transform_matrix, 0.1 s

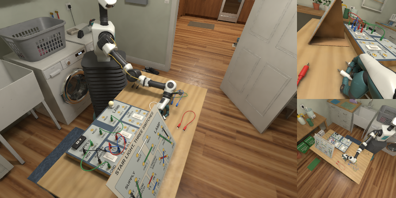R 422 -717 -2, 11 -42 -90, -86 -50 13, 3, tips 18 34 106, 18 59 108, 7 43 74, -10 40 66, -21 39 59. Base. Camera 223 -1423 830, 9 73 -67, 99 -10 3
matrix: 0.505 -0.856 0.109 0.422 -0.758 -0.500 -0.420 -0.717 0.414 0.129 -0.901 -0.002; gripper: 0.003; thumb: 0.018 0.034 0.106; index: 0.018 0.059 0.108; middle: 0.007 0.043 0.074; ring: -0.010 0.040 0.066; little: -0.021 0.039 0.059
base: 0.000 0.000 0.000

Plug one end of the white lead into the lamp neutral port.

matrix: 0.507 -0.856 0.105 0.421 -0.758 -0.500 -0.419 -0.717 0.411 0.133 -0.902 -0.005; gripper: 0.000; thumb: 0.018 0.038 0.104; index: 0.020 0.052 0.104; middle: 0.006 0.044 0.073; ring: -0.010 0.040 0.065
